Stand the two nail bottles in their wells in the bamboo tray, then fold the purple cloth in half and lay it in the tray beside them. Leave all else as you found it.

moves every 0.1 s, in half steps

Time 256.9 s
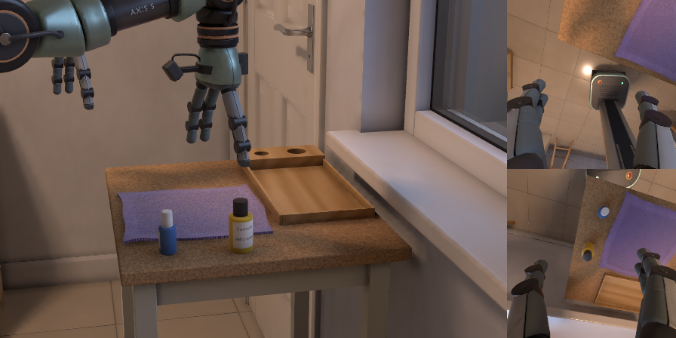C518 R488587550500600500450500587126t500425646i512574647m488574647e420538510 L419584624500600500549500413126t500575645i512426647m488426647e352543584

R499498498t500501500i500499500m500499500 L499498498t500499500i500501500m500501500
R493494497504492499500t500509500i500491500m500491500 L513492498496512498500t500491500i500509500m500509500
R484488494510482501500t500512500i500488500m500488500 L538484499488532493500t500488500i500512500m500512500
R473482491516470499500t500511500i500489500m500489500 L564476499485554488500t500489500i500511500m500511500
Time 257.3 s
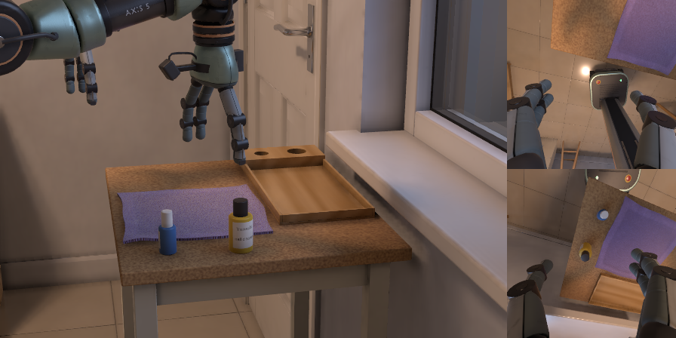C518 R486586549500600505443496582111t500435646i512563647m488563647e418539508 L425582624503600494535494406112t500565646i512436647m488436647e355542587

R467476490521460496500t500508499i500490499m500490499 L585468499487570487500t500492500i500511500m500511500
R465472490521456491500t500506500i500489500m500489500 L596464497490578488500t500493500i500511500m500511500
R464472488518454488500t500506500i500489500m500489500 L599462495492580488500t500494500i500511500m500511500
R462472489517454486500t500506500i500488500m500488500 L602462496495582489500t500494500i500511500m500511500
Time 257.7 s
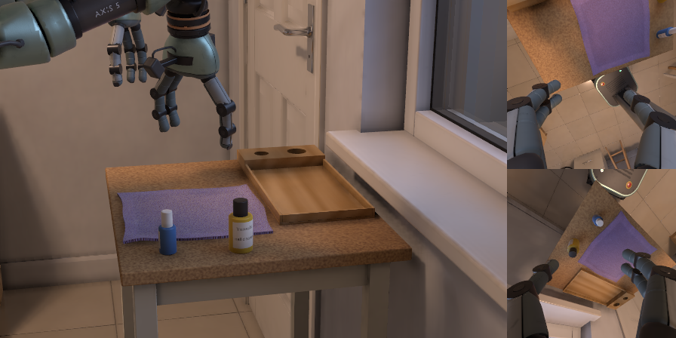C518 R478580548503598520418491557090t500443646i512551647m488551647e409542501 L446575624505599484476486404091t500557646i512449647m488449647e373538594

R462474489517456486500t500507500i500489500m500489500 L599462498497580488500t500494500i500511500m500511500
R464474488517456486500t500508500i500489500m500489500 L596462497497578485500t500493500i500510500m500510500
R462472489518456484500t500508500i500488500m500488500 L598462496497580485500t500492500i500504500m500504500
R467476490515462483500t500509500i500488500m500488500 L585466495502570489500t500491500i500503500m500503500
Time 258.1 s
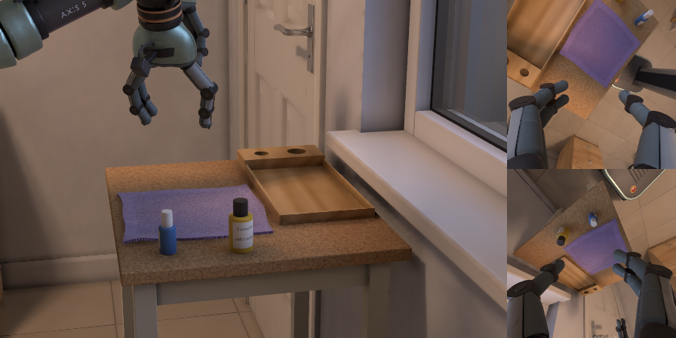C518 R470574546506594534404496527068t500452646i512537647m488537647e401543492 L468567623503598480425489434073t500548646i512458647m488458647e393527600

R474482493513472487500t500509500i500488500m500488500 L564474496510554493500t500495500i500501500m500501500
R482488495507482493500t500509500i500495500m500495500 L538484497511534495500t500496499i500508499m500508499
Rt500511500i500494500m500494500 L513492498505514497500t500499500i500501500m500501500
Rt500512500 Lt500495500i500504500m500504500
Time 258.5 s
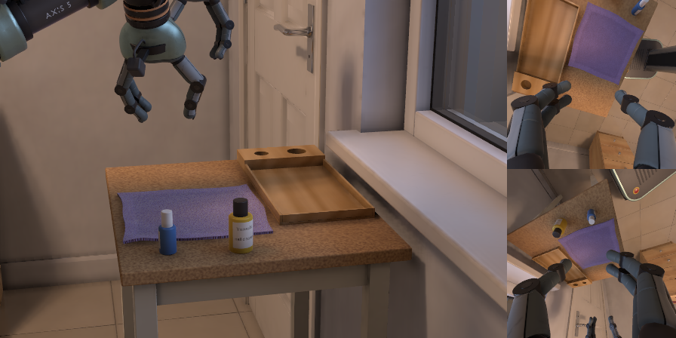C518 R468572545506592539401500516047t500464646i512528647m488528647e397543487 L475564623501599485413494451065t500544646i512462647m488462647e402519600

Rt500505500i500499500m500499500 Lt500498500i500497500m500497500
Rt500508498i500492498m500492498 Li500498500m500498500
Rt500505500i500499500m500499500
Rt500508499i500495499m500495499
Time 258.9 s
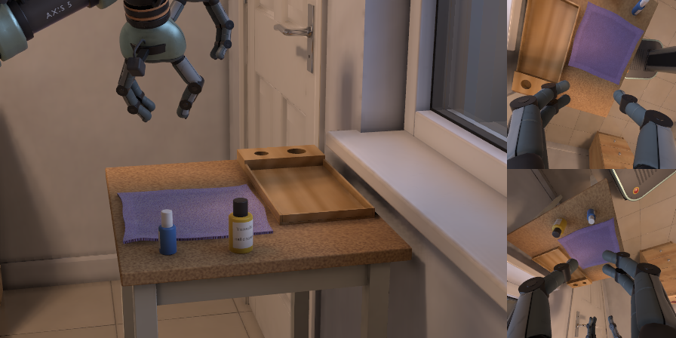C518 R468572545506592538401500516034t500472645i512524646m488524646e397543487 L475565623502599484413494451064t500541646i512461647m488460647e402520600

Rt500513497i500492498m500492498 L496496498
Rt500499500i500502500m500502500 L494496499
R497498499
L497498499
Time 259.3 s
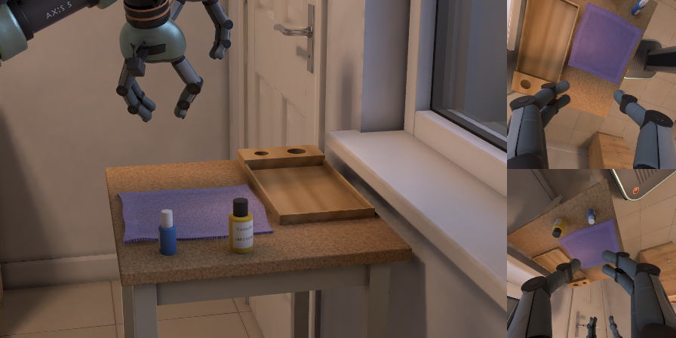C518 R468572545506592538401500516032t500474645i512524646m488524646e397543487 L474564623502599484413494451064t500541646i512460647m488460647e401520600

hold
hold
R497506499e502508499 L499506498e501506502
R497520499e502522499 L497520499e501520502
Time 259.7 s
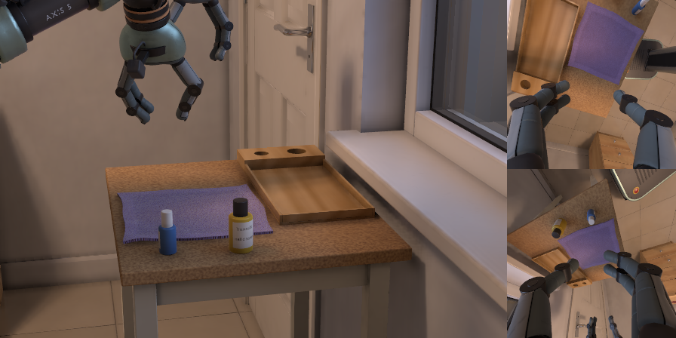C518 R468574545506592538401500516035t500473645i512526646m488526646e397543487 L475566623502599485413494451064t500541646i512460647m488460647e401520600

R497534499e502536499 L497532499e501534502
R499542498e502542499 L497542499e501540502
R499550498e499542498 L497550499e501542502
R497544499e500540500 L497544499e501538502
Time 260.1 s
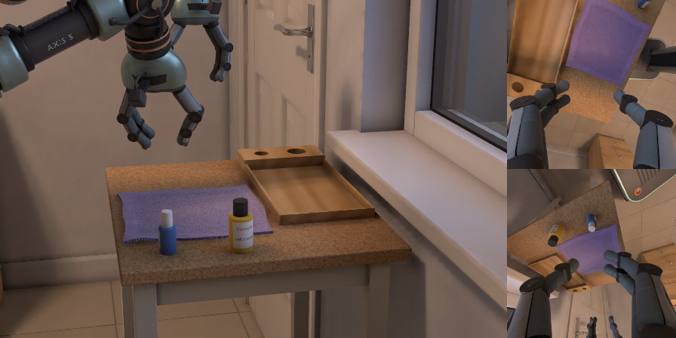C518 R468584545506592538401500516035t500473645i512526646m488526646e397551487 L474576623502599484413494451064t500541646i512460647m488460647e401529600

R497538499e500540500 L497538499e501538502
R497536499e503540501 L497536499e503538501
R497538499e503540501 L497536499e503538501
R498540501e503542501 L499540498e501538502
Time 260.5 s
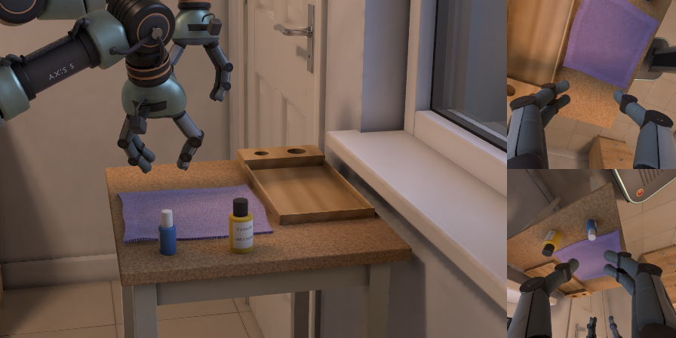C518 R468593545506592538401500516035t500473645i512526646m488526646e397560487 L474585623502599484413494451064t500541646i512460647m488460647e401538600

R500536500e503540501 L499536498e504538502
R499538498e503542501 L497538499e501538502
R497536499e501540502 L498536501e501538502
R497536499e501540502 L497536499e502538503
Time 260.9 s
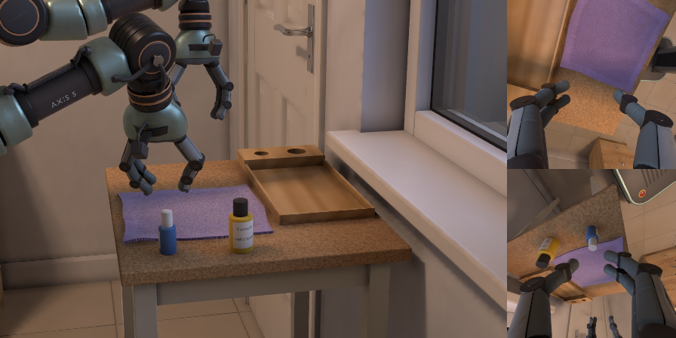C518 R468601545506592538401500516035t500473645i512526646m488526646e397569487 L474594623502599484413494451064t500541646i512460647m488460647e401547600

R497528499e504542502 L497528499e504538502
R500514500e505530504 L499514498e504524502
R500502500
hold
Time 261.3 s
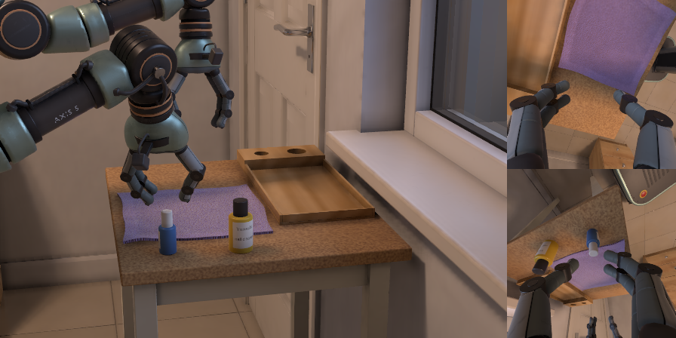C518 R468604545506592538401500516035t500473645i512526646m488526646e398575487 L475596623502599484413494451064t500541646i512460647m488460647e401552600

hold
hold
hold
R499514506t500504500i500496500m500496500
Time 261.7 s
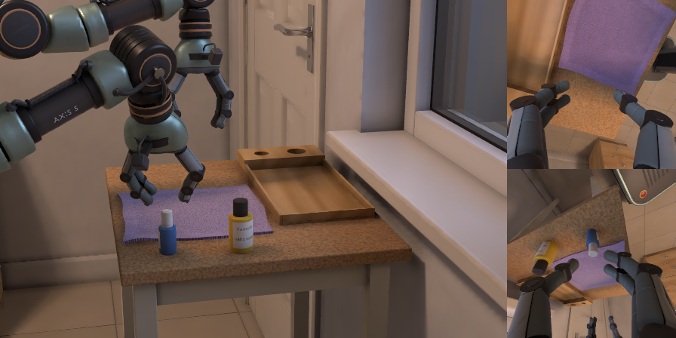C518 R468605545506592538401500516035t500473645i512526646m488526646e397575487 L474597623502599484413494451064t500541646i512460647m488460647e401552600

R500528512
R499532510t500504500i500496500m500496500
R500530507501500497500t500504500i500496500m500496500
R499528503t500504500i500496500m500496500
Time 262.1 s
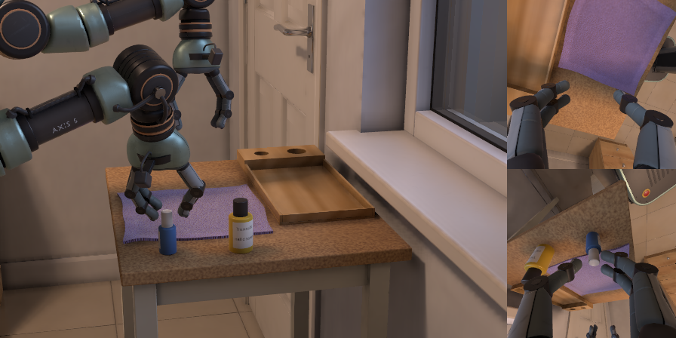C518 R468612547507592539401500516025t500478645i512521646m488521646e396575489 L475597623502599484413494451064t500541646i512460647m488460647e401552600

R497524499t500504500i500496500m500496500 L497498499
R499514498t500504500i500496500m500496500
R499504498t500504500i500496500m500496500
Rt500504500i500496500m500496500
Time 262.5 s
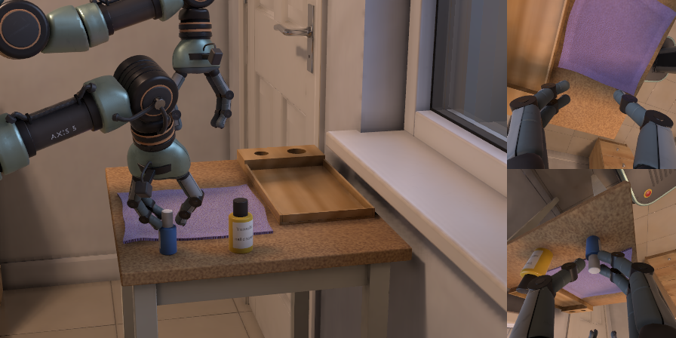C518 R468615547507592539401501516016t500483645i512516646m488516646e395575488 L474597623502599484413494451064t500541646i512460647m488460647e401552600

Rt500504500i500501500m500496500
Rt500504500m500496500
Rt500504500m500496500
R497494499t500501500i500499500m500499500
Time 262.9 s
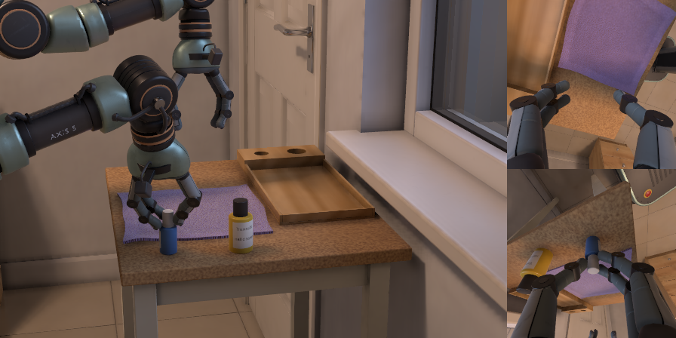C518 R468615547507592539401501516012t500486646i512517646m488514647e395575488 L474597623502599484413494451064t500541646i512460647m488460647e401552600

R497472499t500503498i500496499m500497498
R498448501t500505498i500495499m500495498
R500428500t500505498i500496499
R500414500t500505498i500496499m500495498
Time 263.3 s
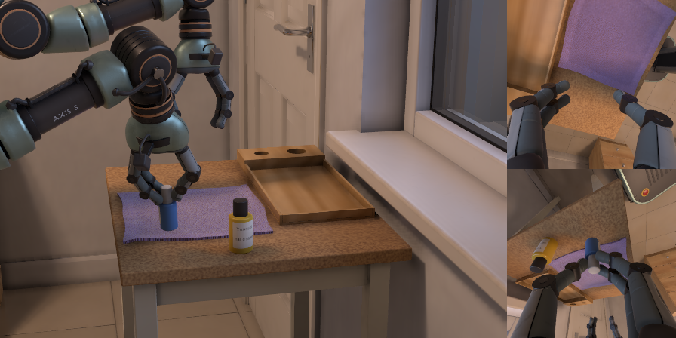C518 R468603547507592539401501516009t500488645i512514646m488514646e397575490 L474597623502599484413494451064t500541646i512460647m488460647e401552600

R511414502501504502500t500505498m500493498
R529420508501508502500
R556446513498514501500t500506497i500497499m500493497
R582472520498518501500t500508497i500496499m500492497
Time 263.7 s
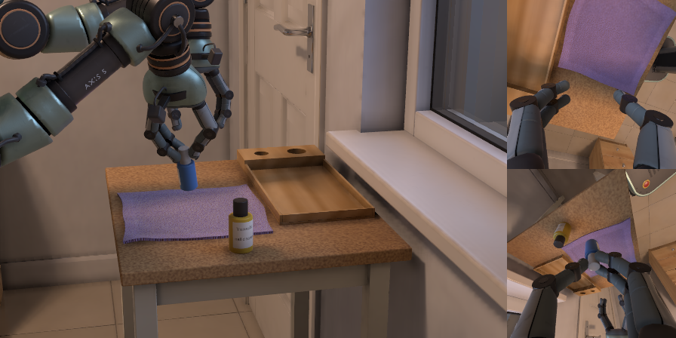C518 R478588549509592538403500524004t500490644i512512645m488510645e409575495 L474597623502599484413494451064t500541646i512460647m488460647e401552600

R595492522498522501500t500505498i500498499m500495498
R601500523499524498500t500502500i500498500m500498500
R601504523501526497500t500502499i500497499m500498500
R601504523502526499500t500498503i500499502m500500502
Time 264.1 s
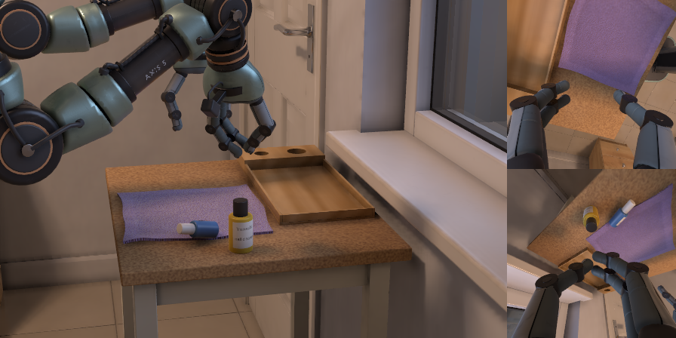C518 R500589554516592535409500541000t500494642i512509644m488506644e427571498 L475597623502599485413494451064t500541646i512460647m488460647e401552600

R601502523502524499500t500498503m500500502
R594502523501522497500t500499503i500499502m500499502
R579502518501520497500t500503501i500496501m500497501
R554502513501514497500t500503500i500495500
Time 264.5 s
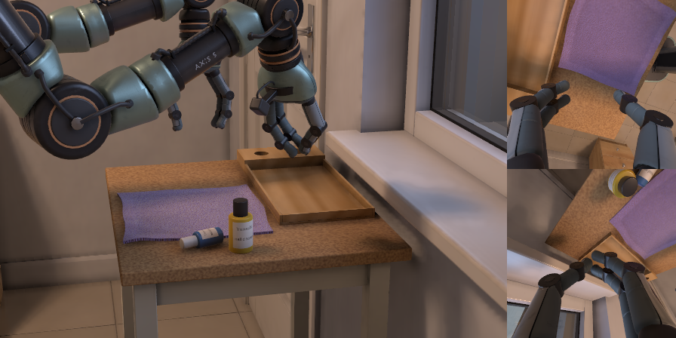C518 R520590559521592532416500555000t500494646i512507647m488505647e441564503 L475597623502599485413494451064t500541646i512460647m488460647e401552600

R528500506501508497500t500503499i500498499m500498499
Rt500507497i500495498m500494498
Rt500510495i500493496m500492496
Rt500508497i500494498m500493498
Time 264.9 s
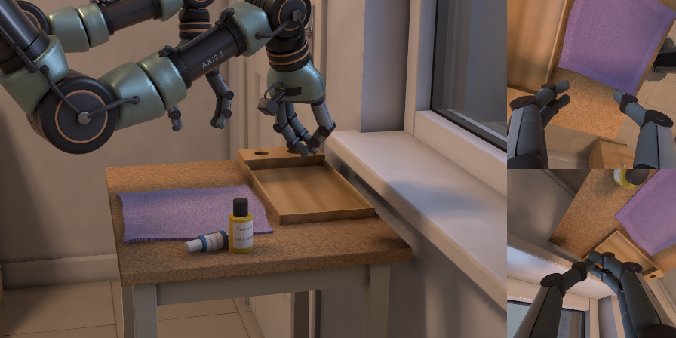C518 R522590559522592532417500556000t500497644i512504646m488504646e443563504 L474597623502599484413494451064t500541646i512460647m488460647e401552600

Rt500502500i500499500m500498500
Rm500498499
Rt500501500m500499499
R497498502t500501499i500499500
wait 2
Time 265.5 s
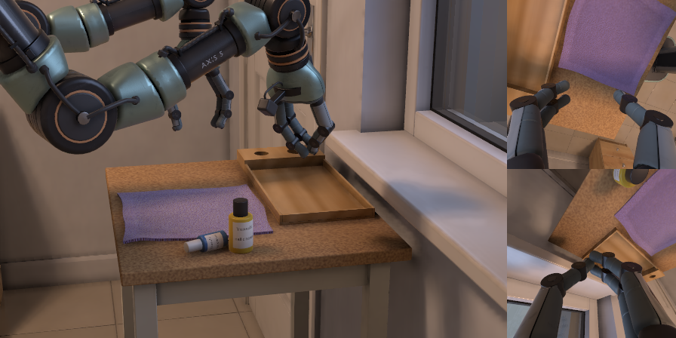C518 R522590560522592532417500556000t500495645i512505646m488504646e443563504 L474597623502599484413494451064t500541646i512460647m488460647e401552600

Rt500502499i500498499m500498499
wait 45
R477504491500504500500
R455514482500508500500t500496500i500504500m500504500
R433522474500510500500t500483501i500516501m500516501
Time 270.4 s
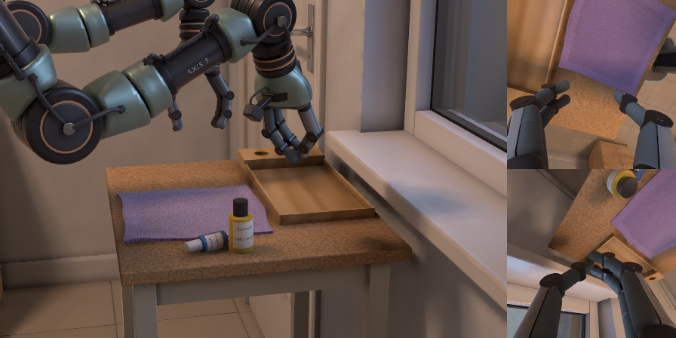C518 R516592557524592531420501560000t500494645i512506646m488506646e439566502 L475597623502599484413494451064t500541646i512460647m488460647e401552600

R418528470500512500500t500476500i500523500m500522500
R414530467500514500500t500477500i500522500m500523500
R420530469500512500500
R433526474501510502500m500508500
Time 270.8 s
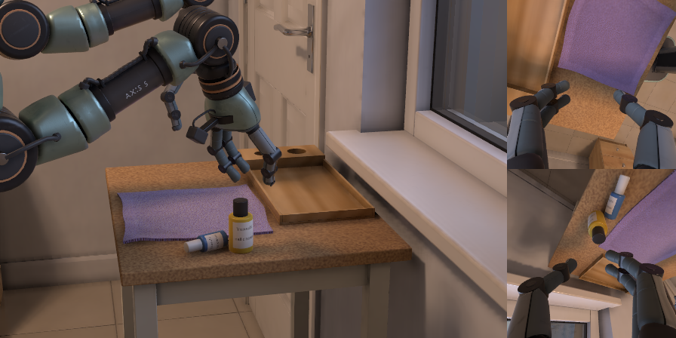C518 R498599550527592529426500567043t500469646i512529647m488529647e419573498 L474597623502599484413494451064t500541646i512460647m488460647e401552600

R453516483501508502500t500498500
R477506491
R491502497
hold
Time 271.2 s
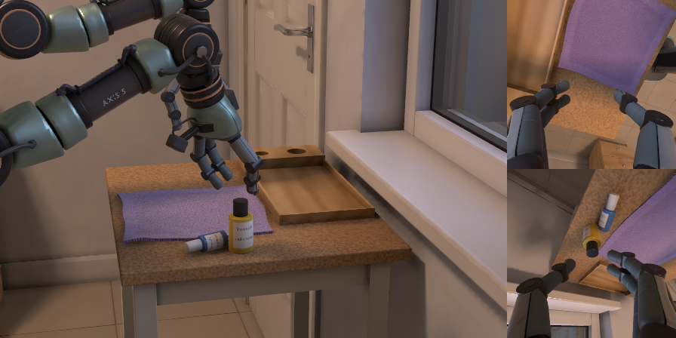C518 R494601548527592529427500569046t500468646i512531647m488531647e412574496 L474597623502599484413494451064t500541646i512460647m488460647e401552600

hold
R502512503t500504500i500496500m500496500
R507524507t500505500i500495500m500495500
R507530507497500499500t500505500i500495500m500495500
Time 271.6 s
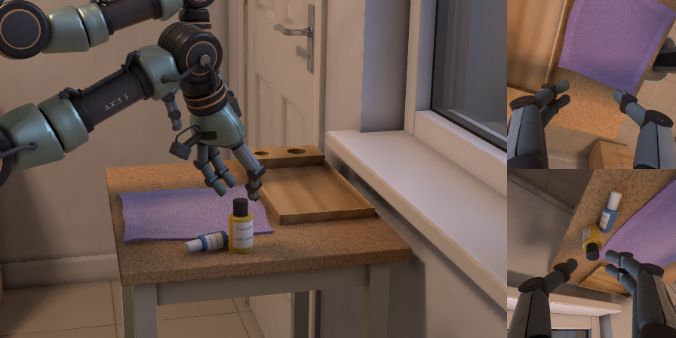C518 R495605549527592529427500569038t500471646i512527647m488527647e412574496 L474597623502599485413494451064t500541646i512460647m488460647e401552600

R503530505t500505500i500495500m500495500
R501526502t500505500i500495500m500495500
R499522498t500505500i500495500m500495500
R499512498t500505500i500495500m500495500
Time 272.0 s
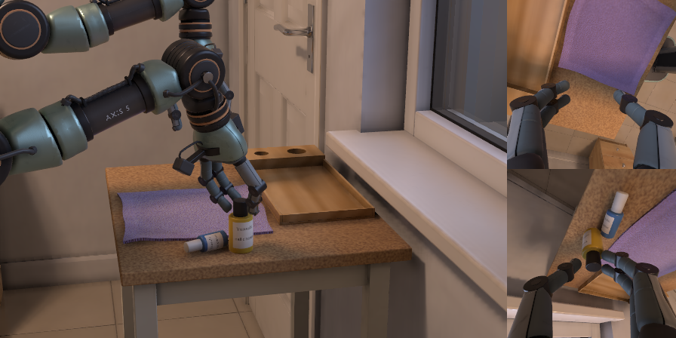C518 R495610550527592528427501569027t500477646i512522647m488522647e412574496 L474597623502599484413494451064t500541646i512460647m488460647e401552600

Rt500505500i500495500m500495500
R497498499t500505500i500495500m500495500
Rt500505500i500495500m500495500
Rt500505500i500495500m500495500
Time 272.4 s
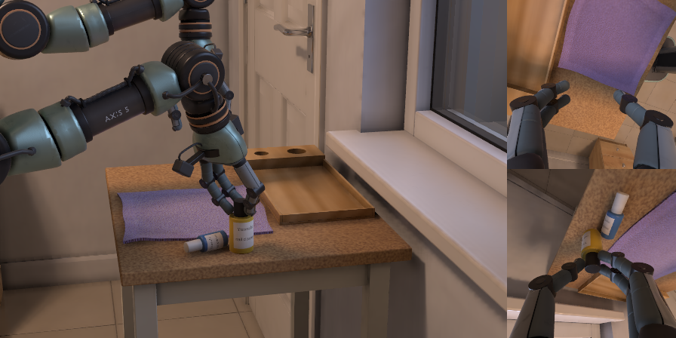C518 R495611550527592528427501569017t500482646i512517647m488517647e411574496 L474597623502599484413494451064t500541646i512460647m488460647e401552600

Rt500501500i500495500m500498500
R497496499t500503499i500498499m500498499
R499476498t500507497i500495498m500495498
R501454502t500511495i500493497m500492497
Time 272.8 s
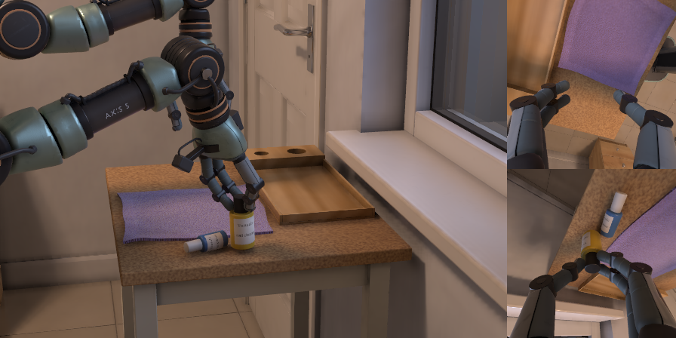C518 R495607550527592528427501569015t500483646i512516647m488516647e412574496 L474597623502599484413494451064t500541646i512460647m488460647e401552600

R512434507500504500500t500512495i500492497m500491497
R526430514500508500500
R549450528500512500500
R570476538500516500500
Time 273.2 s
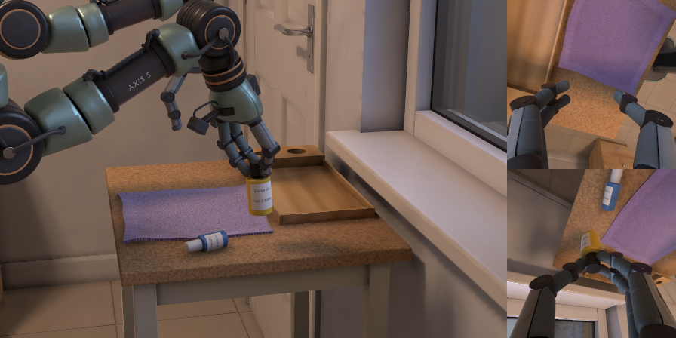C518 R504596554529592526432501574014t500484645i512515647m488516647e420572503 L474597623502599485413494451064t500541646i512460647m488460647e401552600

R579492544500518500500
R581500543500520500500
R581502543502520499500
R578502542502520499500
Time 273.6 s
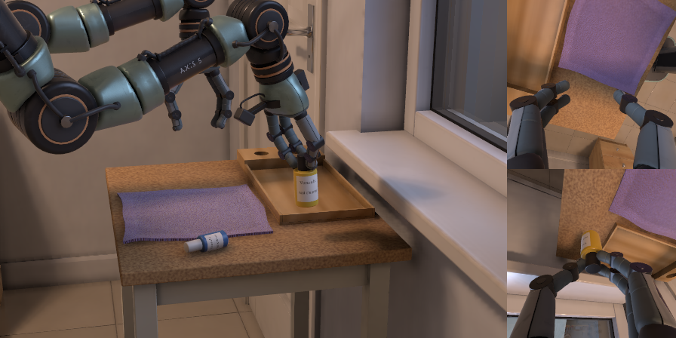C518 R522597564532592521444500583014t500484645i512515647m488516647e435565511 L475597623502599485413494451064t500541646i512460647m488460647e401552600

R560502533501516497500
R544500524501512497500
R521500510502506499500
hold
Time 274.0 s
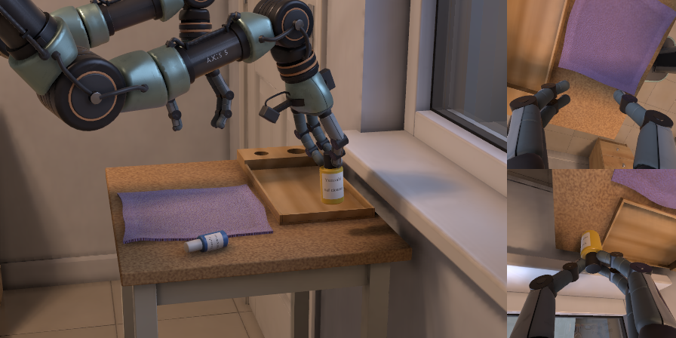C518 R530597568534592519450500587014t500484645i512515647m488516647e444558516 L475597623502599484413494451064t500541646i512460647m488460647e401552600

hold
hold
hold
hold
B500502499
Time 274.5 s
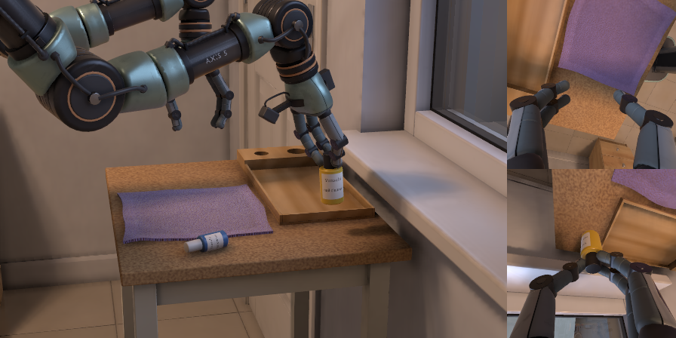C518 R530597568534592520450500587014t500484645i512515647m488516647e443559516 L475597623502599484413494451064t500541646i512460647m488460647e401552600

B502507498
B504514496
B506522493
B508529490
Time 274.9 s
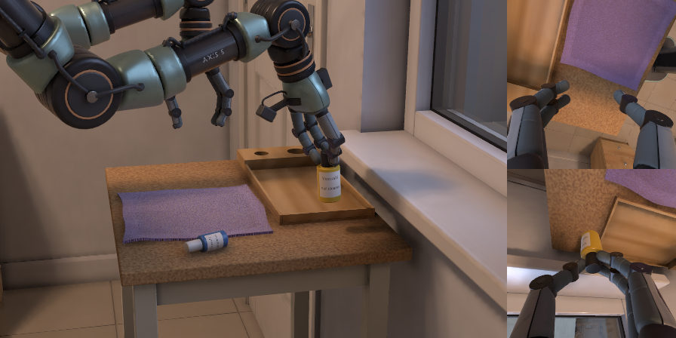C518 R529597572534592519452500588014t500484645i512515647m488516647e442559520 L474597627501599485412494452064t500541646i512460647m488460647e401552605

R496496505 B510537488
B511543487
B513548485
B515554482
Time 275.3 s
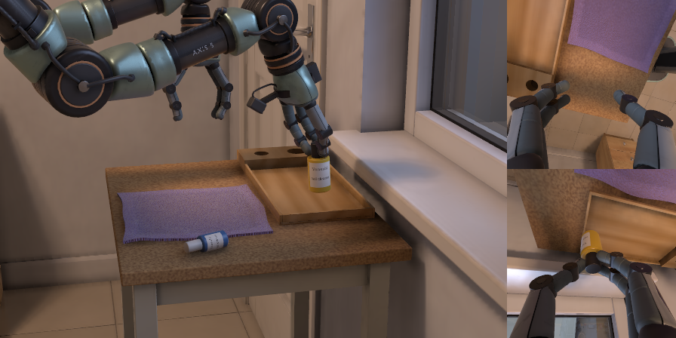C518 R526597584535592518455500590014t500484645i512515647m488516647e437559535 L473596642501599485410494456064t500541646i512460647m488460647e399552622

B516558481
B517560480
B518563480
B519567478
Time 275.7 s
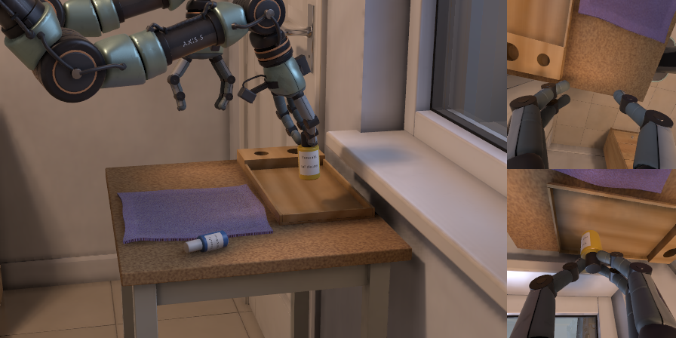C518 R523597602536592515461500592014t500484645i512515647m488516647e431559558 L474597663500599484408494462064t500541646i512460647m488460647e398552646

B518567478
Rt500510497i500492497 B519569477
B519569478
B519568478
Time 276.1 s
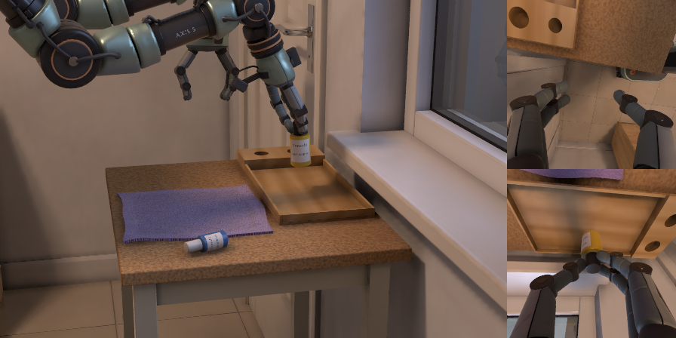C518 R520597621537592513467500595014t500484645i512515646m488516647e425559583 L475596685499599485405494468064t500541646i512460647m488460647e399552673

B518564479
B517560481
B516558482
B514553483
